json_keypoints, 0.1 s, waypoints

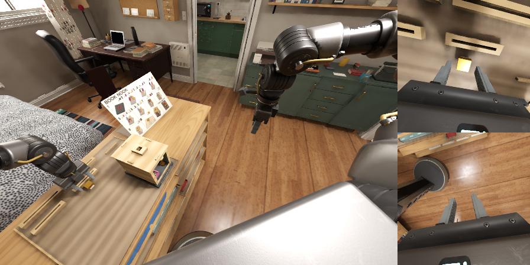R 420 -360 321, 0 0 -100, 76 -65 0, 37. L 546 413 59, 0 0 -100, 75 -67 0, 54. Base. Head -18 48. Camera 125 -25 716, 63 -21 -74, -31 -95 0
{"right": {"points": [419.8, -360.2, 440.8, 398.7, -341.7, 320.8, 441.8, -378.3, 320.9]}, "left": {"points": [546.2, 412.9, 178.7, 573.7, 388.6, 58.6, 518.5, 438.0, 58.8]}, "base": [0.0, 0.0, 0.000], "head": [-0.319, 0.839]}

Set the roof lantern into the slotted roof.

{"right": {"points": [419.9, -360.3, 440.3, 399.0, -341.1, 320.3, 442.4, -377.4, 320.3]}, "left": {"points": [546.0, 413.1, 162.8, 573.9, 389.0, 42.7, 518.1, 437.9, 42.9]}, "head": [-0.309, 0.833]}
